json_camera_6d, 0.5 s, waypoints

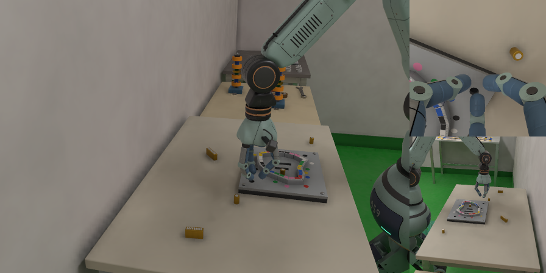R 126 91 837, 1 91 41, -95 -11 29, 16, tips 0 -17 146, 14 7 146, -14 7 146. Base. Camera 484, 0 -92 -40
{"arm": {"position": [0.126, 0.091, 0.837], "rotation": [-0.306, 0.390, -0.869, -0.952, -0.111, 0.285], "gripper": 0.016, "thumb": [0.000, -0.017, 0.146], "index": [0.014, 0.007, 0.146], "middle": [-0.014, 0.007, 0.146]}, "base": [0.000, 0.000, 0.000]}

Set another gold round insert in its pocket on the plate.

{"arm": {"position": [0.080, 0.120, 0.810], "rotation": [0.128, 0.398, -0.908, -0.992, 0.063, -0.112], "gripper": 0.025, "thumb": [0.000, -0.021, 0.147], "index": [0.018, 0.010, 0.146], "middle": [-0.018, 0.010, 0.147]}, "base": [0.000, 0.000, 0.000]}
